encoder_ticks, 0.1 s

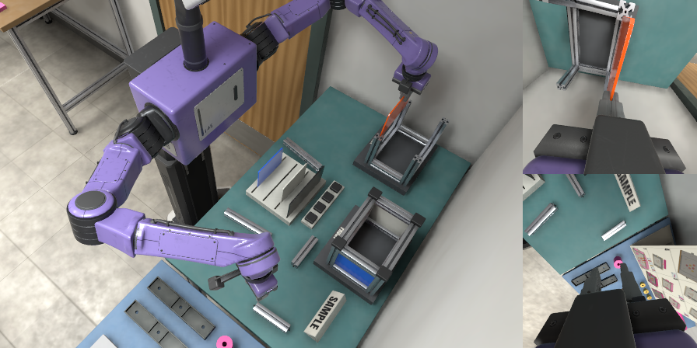R joints 129 55 58 91 -34 -110 -6, 531 -328 297, 0 0 -100, 95 -32 0, 38. L joints 140 64 41 94 -47 -112 -31, 503 455 274, 0 24 -97, -100 -2 0, 3. Torso joints 824. Base. Camera 712 -550 1239, -33 42 -84, 78 63 1
3510,2678,2705,3083,1663,799,1975,38,3639,2775,2518,3119,1517,770,1691,3,824,0,0,2048

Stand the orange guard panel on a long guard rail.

3510,2677,2705,3082,1663,799,1975,38,3621,2780,2515,3127,1493,799,1686,0,824,0,0,2048
